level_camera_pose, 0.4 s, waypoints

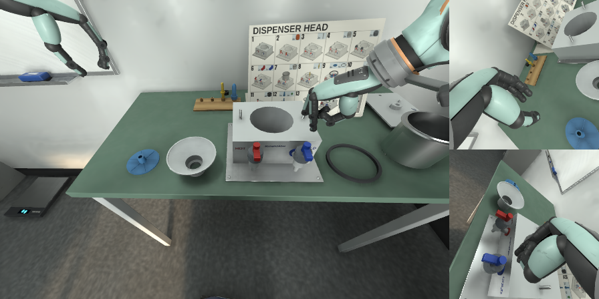R 168 215 243, 1 100 0, -89 1 46, 0, tips 18 37 69, 14 42 105, 5 36 63. L -252 106 313, 0 100 0, -55 0 -84, 26, tips 12 -20 104, 21 -58 106, 5 -59 106. Base. Camera 392, -4 75 66, 100 5 0
R542554311501600500411501546000t500500500i500500500m500500500 L437526328500600500445500416026t500500500i500500500m500500500 B500500500

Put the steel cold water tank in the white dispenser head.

R542554311500600499411501546078t495455536i505547499m500552542
